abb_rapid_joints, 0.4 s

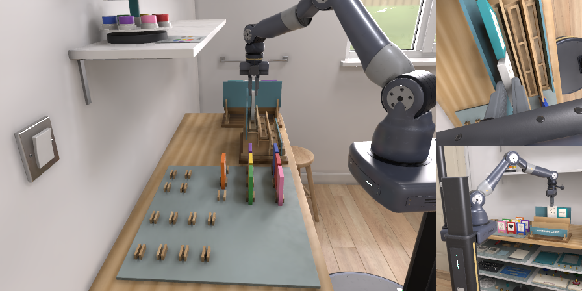R joints 54 51 56 1 72 -137, 405 -465 243, 1 0 -100, -99 12 -1, 11. Torso joints 591. Base. Camera 595 812 581, -3 -91 -40, -100 5 -2
MoveAbsJ [53.7,51.2,56.4,0.7,72.1,-137.2], vmax, fine, tool0;
g_MoveTo 11.3;
Set_torso [590.7];
Set_base [0.0,0.0,0.0];

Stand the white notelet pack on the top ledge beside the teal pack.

MoveAbsJ [53.5,51.1,56.7,0.7,71.9,-137.0], vmax, fine, tool0;
g_MoveTo 9.3;
Set_base [-0.1,0.0,0.0];
